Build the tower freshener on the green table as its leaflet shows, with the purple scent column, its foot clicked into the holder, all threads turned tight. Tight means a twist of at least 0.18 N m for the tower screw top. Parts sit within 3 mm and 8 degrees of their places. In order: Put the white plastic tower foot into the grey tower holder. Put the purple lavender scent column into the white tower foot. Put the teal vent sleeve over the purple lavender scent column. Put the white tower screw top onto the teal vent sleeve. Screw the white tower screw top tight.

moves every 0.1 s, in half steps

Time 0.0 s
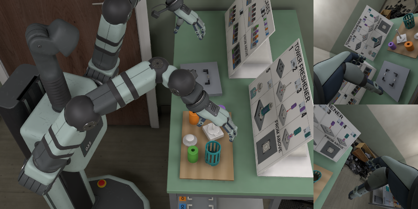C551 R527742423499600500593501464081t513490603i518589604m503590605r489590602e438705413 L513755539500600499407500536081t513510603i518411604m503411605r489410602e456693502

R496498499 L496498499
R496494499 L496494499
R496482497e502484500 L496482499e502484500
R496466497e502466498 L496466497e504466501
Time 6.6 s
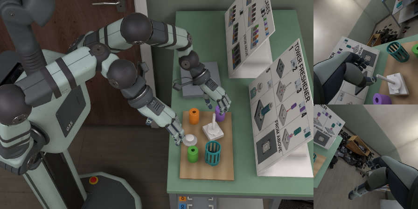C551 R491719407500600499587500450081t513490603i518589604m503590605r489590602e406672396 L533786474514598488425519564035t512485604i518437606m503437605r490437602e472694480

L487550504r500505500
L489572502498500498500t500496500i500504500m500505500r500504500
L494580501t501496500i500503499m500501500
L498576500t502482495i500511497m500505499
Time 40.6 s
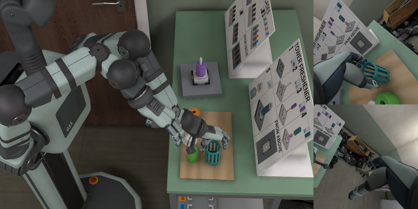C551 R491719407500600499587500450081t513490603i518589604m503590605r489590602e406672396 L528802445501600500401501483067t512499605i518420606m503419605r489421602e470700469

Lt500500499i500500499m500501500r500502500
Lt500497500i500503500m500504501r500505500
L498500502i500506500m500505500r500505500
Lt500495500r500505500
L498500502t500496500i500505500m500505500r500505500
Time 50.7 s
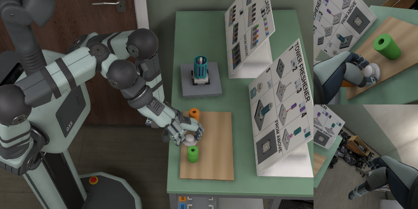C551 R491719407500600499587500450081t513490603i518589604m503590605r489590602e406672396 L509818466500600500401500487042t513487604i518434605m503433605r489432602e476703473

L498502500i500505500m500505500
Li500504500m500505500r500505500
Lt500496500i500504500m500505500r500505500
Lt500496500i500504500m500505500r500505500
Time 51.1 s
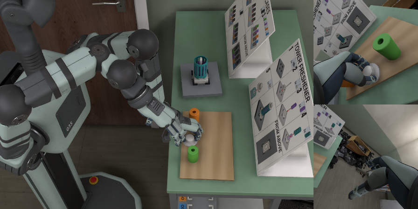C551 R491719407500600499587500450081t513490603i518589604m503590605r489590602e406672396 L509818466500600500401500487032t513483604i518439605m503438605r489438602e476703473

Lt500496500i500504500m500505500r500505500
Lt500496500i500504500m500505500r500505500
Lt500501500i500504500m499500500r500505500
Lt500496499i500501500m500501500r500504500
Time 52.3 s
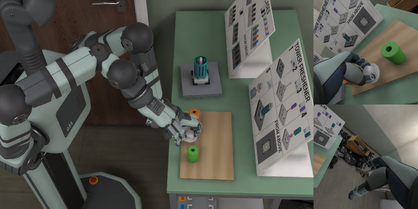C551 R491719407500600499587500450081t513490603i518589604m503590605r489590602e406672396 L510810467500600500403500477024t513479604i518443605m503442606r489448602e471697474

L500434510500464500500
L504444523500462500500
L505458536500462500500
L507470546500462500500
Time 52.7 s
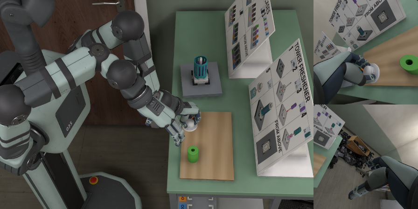C551 R491719407500600499587500450081t513490603i518589604m503590605r489590602e406672396 L510799470500600500411500454024t513479604i518443605m503442606r489448602e466689479

L510478553500462500500
L511482559500462500500
L512480564500464498500
L510480563500464500500
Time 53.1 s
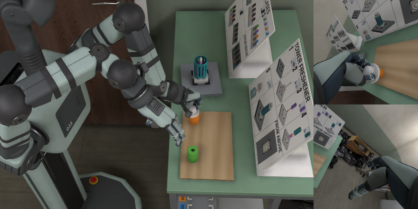C551 R491719407500600499587500450081t513490603i518589604m503590605r489590602e406672396 L513794484500600500430500428024t513479604i518443605m503442606r489448602e467687485

L510482565500462500500
L512482565502462500500
L512480564502462500500
L510480563500464500500
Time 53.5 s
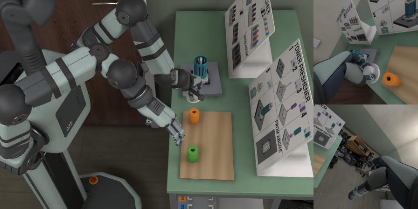C551 R491719407500600499587500450081t513490603i518589604m503590605r489590602e406672396 L516790498500600500454500411024t513479604i518443605m503442606r489448602e469686491

L510482565500464498500
L512482565500462498500
L510480565500462500500t501492499i499505499
L510480563500462500500
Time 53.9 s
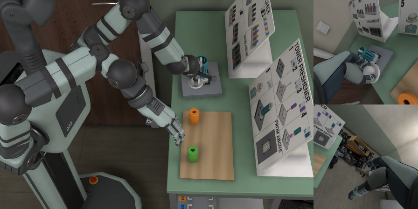C551 R491719407500600499587500450081t513490603i518589604m503590605r489590602e406672396 L519786512500600500481500402024t513479604i518443605m503442606r489448602e471686498

L512480564500464500500
L510482563500464500500
L510482563500462500500
L510480565502462500500
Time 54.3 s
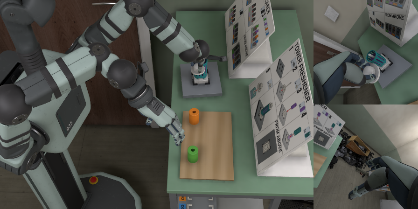C551 R491719408500600499587500450081t513490603i518589604m503590605r489590602e406672396 L521783525500600500506500400024t513479605i517444605m503442606r489448602e474688503

L510480563502464500500
L509482557500464498500
L509488549500464498500
L506502540500466500500
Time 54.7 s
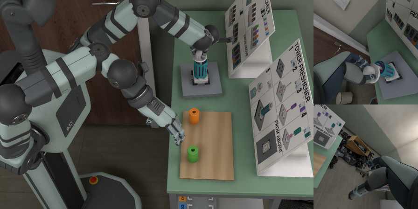C551 R491719408500600499587500450081t513490603i518589604m503590605r489590602e406672396 L524779538500600500533500406024t513479605i517444605m503442606r489448602e478693507

L504516531500470500500
L500520518502478500500
L499518506500486500500
L496508499
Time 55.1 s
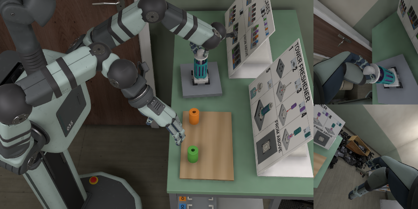C551 R491719408500600499587500450081t513490603i518589604m503590605r489590602e406672396 L525783544500600501552501414024t513479605i517444605m503442606r489448602e483699508

hold
hold
hold
L498506500502500502500
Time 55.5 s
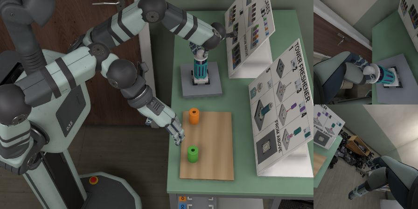C551 R491719408500600499587500450081t513490603i518589604m503590605r489590602e406672396 L525784544500600500553500415024t513479605i517444605m503442606r489448602e483699509

L500512500501500504500
L500514500
L498514500
L496514501
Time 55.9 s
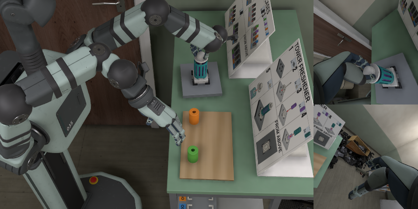C551 R491719408500600499587500450081t513490603i518589604m503590605r489590602e406672396 L526786544498600501553502415024t513479605i517444605m503442606r489448602e485702508

L496510499
L496504499
Lt500491498
Lt500489497
Lt500488497i500506498m501504498
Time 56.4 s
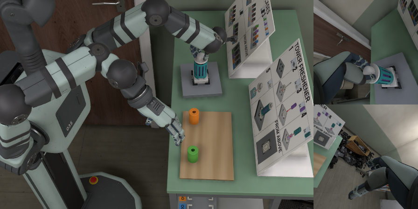C551 R491719407500600499587500450081t513490603i518589604m503590605r489590602e406672396 L526788544498600501553502415024t513479604i517444605m503442605r489448602e485703508

L496500499500502500500
L496500497500512500500t500490498i500505499
L496500497500524500500m500504499
L496500497500538500500t499491498
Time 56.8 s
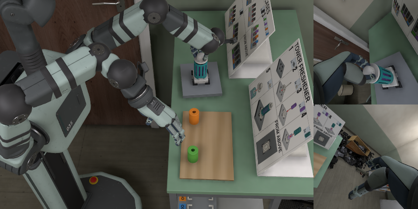C551 R491719408500600499587500450081t513490603i518589604m503590605r489590602e406672396 L526788544498600501542501409023t514479604i518444605m503442605r489448602e484701509

L496500497500552500500
L496500497502566500500t499492498i500504499
L496500497502580500500
L496500497500592500500m501503499
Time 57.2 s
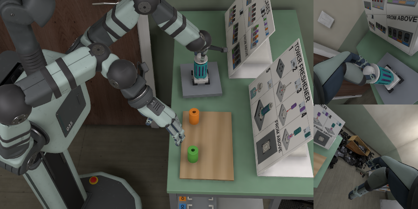C551 R491719407500600499587500450081t513490603i518589604m503590605r489590602e406672396 L526788544499600502490502401024t514479604i518444605m503442605r489448602e478692511

L494502497500598500500
L494502497500600500500
L494500497500598500500i499504499
L494500497500594500500
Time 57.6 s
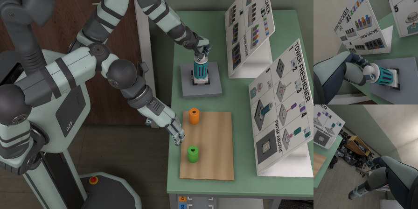C551 R491719408500600499587500450081t513490603i518589604m503590605r489590602e406672396 L525788543500600502425502433024t514479604i518444605m504442605r489448602e467684522

L493502496500592500500e451494584
L493502496500592500500e462498558
L492502498500592500500e485502526
L494500499500594500500e513512507
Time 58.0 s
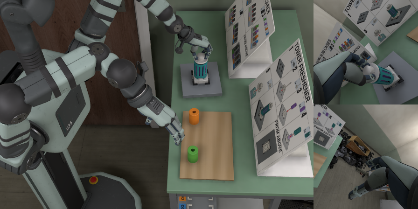C551 R491719408500600499587500450081t513490603i518589604m503590605r489590602e406672396 L525789542502600502400502495024t513478604i517443605m504441605r489448602e459683534

L494500499500598500500e534526505
L494500501500602500500
L494500501500604500500
L493500503500604500500
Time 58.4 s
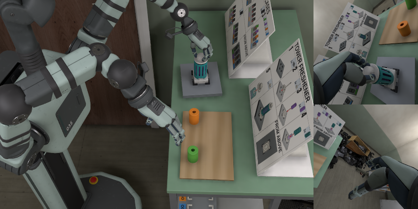C551 R491719408500600499587500450081t513490603i518589604m503590605r489590602e406672396 L524789542503600500424502565023t513479604i517444605m504442605r489448602e464690540

L493500503500604502500
L495500503500604502500
L495500503502602500500
L496500501502602500500
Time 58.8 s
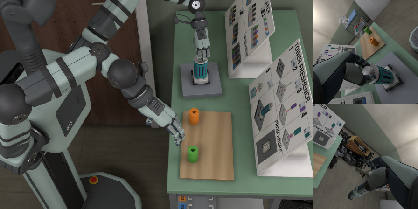C551 R491719408500600499587500450081t513490603i518589604m503590605r489590602e406672395 L524789543502600498482502598023t513479604i517444605m504442605r489448602e471703548

L498500502500600502500
L499500504500598502500
L499500504502592500500e530566502
L498500502502578500500
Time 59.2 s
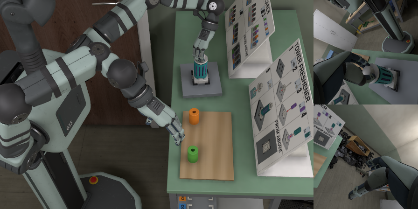C551 R491719408500600499587500450081t513490603i518589604m503590605r489590602e406672395 L524789544501600498553502585023t514478604i517444605m504441605r489448602e477720551

L498500500500564502500
L498500500500548502500
L496500499500532500500
L496500499500516500500
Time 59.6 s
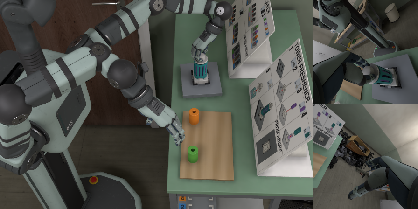C551 R491719408500600499587500450081t513490603i518589604m503590605r489590602e406672395 L524789544500600497582502558023t514479604i517444605m504442605r489448602e481724548

hold
L496500497502500500500t498493499m500504499
hold
hold
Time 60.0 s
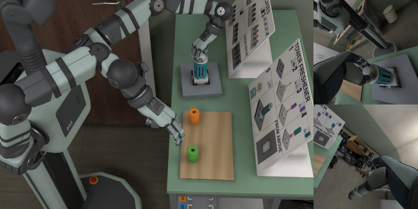C551 R491719408500600499587500450081t513490603i518589604m503590605r489590602e406672395 L524789544500600498582502557023t513479604i517444605m504442605r489448602e482724547

L496498497t499495499i500503499m500503499
L496496497t500498500i500501500m500501500
L496494497504498501500t501500500i500499500m500499500
L496492497506492499500t500501500r500499500
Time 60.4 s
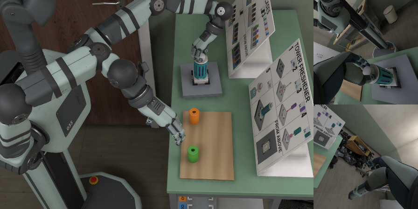C551 R491719408500600499587500450081t513490603i518589604m503590605r489590602e406672395 L524788544499600499582501558026t513480605i517443605m503440605r489448602e482723547

L497492495504480499500i500499500m500499500r500498500
L495494493500464498500t500501500i500499500m500499500
L495496495500442500500t500503500i500497500m500497500r500496500
L495498495500424500500t500507500i500492500m500494500r500491500
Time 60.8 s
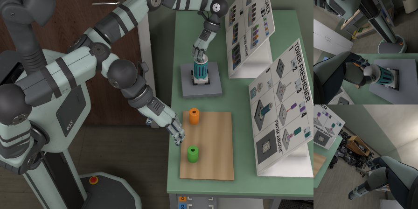C551 R491719408500600499587500450081t513490603i518589604m503590605r489590602e406672395 L524788544499600500557500582031t513482605i517441605m503438605r489445602e479720550

L495500495500406498500t500508500i500490500m500494500r500488500
L495498493498392498500t500505500i500493500m500496500r500489500
L497496493498386500500i500498500r500494500e464414477
L499496496500384500500
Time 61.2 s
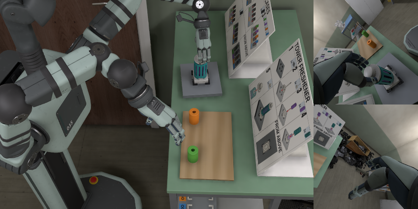C551 R491719408499600499587500450081t513490603i518589604m503590605r489590602e406672395 L524788542499600500480500598043t513488605i517433605m503433605r489433602e473705548

L498498498500386498500
L500498500500386498500
L500498500500386498500
L500498498500386498500
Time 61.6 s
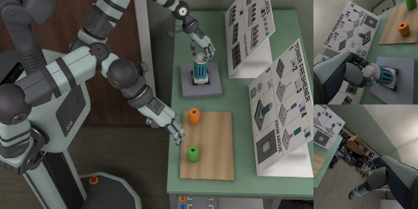C551 R491719408500600499587500450081t513490603i518589604m503590605r489590602e406672396 L524788543499600499412500548043t513488605i517433605m503433605r489433602e465690538

L500498498500386500500
L500498498500386500500
L500498498502390498500
L502498498502394498500
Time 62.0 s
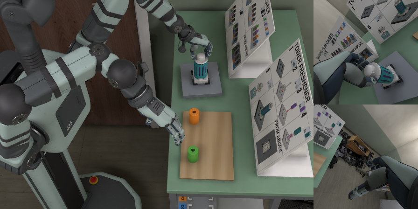C551 R491719408500600499587500450081t513490603i518589604m503590605r489590602e406672396 L524788543500600500406500466043t513488605i517433605m503433605r489433602e465682519

L502500498500396500500
L502500498500396500500
L500500500500392500500
L500500502500388500500
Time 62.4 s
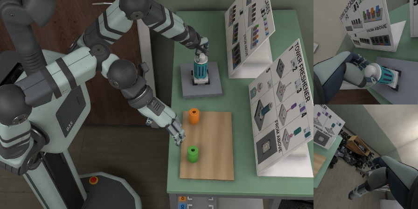C551 R491719407500600499587500450081t513490603i518589604m503590605r489590602e406672396 L525788544500600500449500414043t513488605i517433605m503433605r489433602e471686499

L500500502500386500500
L498500500500386500500
L498500500500384500500
L496500499500384500500
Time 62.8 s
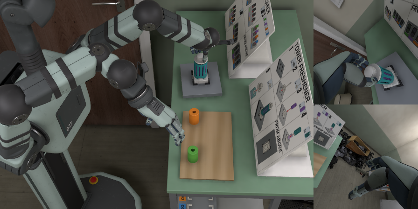C551 R491719407500600499587500450081t513490603i518589604m503590605r489590602e406672396 L525788544500600500543500410043t513488605i517433605m503433605r489433602e480696497

L496500501500394500500
L494498499500408500500
L494498499498428500500
L494498499498446500500
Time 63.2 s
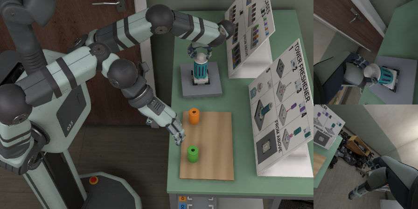C551 R491719408500600499587500450081t513490603i518589604m503590605r489590602e406672396 L525788545501600500589500454043t513488605i517433605m503433605r489433602e487707505

L494498499500468502500
L496498499500488502500
L496498499500498500500
hold
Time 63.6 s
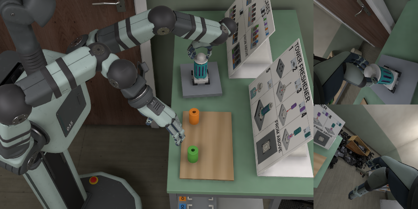C551 R491719407500600499587500450081t513490603i518589604m503590605r489590602e406672396 L525788545500600500593500463043t513488605i517433605m503433605r489433602e489710507

hold
hold
L498500498t500497500i500502500m500502500r500502500
Lt500494500i500505500m500505500r500505500
Li500505500m500505500
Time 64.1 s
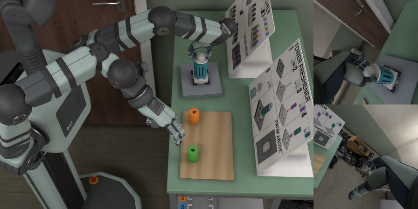C551 R491719408500600499587500450081t513490603i518589604m503590605r489590602e406672396 L525788545500600500593500463036t513485605i517436605m503436605r489436602e489710507

Lt500495500i500505500m500505500r500505500
Lt500495500i500505500m500505500r500505500
Li500505500m500505500r500505500
Lt499501500i500505500m500505500r500505500
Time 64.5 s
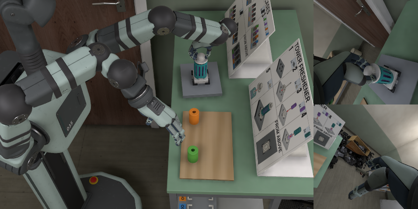C551 R491719408500600499587500450081t513490603i518589604m503590605r489590602e406672396 L525788544500600500593500463028t513482605i517441605m503441605r489441602e489710507

L496498499500502500500i500506500m500506500r500505500
L496498499500512500500t500495499i500502499m500501499r500505500
L498498500500524498500t501489498i500502499
L500498498500538498500t500491498
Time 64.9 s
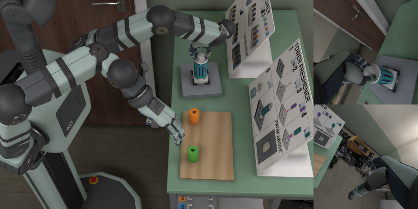C551 R491719408500600499587500450081t513490603i518589604m503590605r489590602e406672396 L525788545500600500587500451026t513481605i518443605m503442605r489447602e488708506

L498498498500550500500
L496498499500566500500t500495499m500502499
L496498499500578500500e471460462
L498498498502590500500
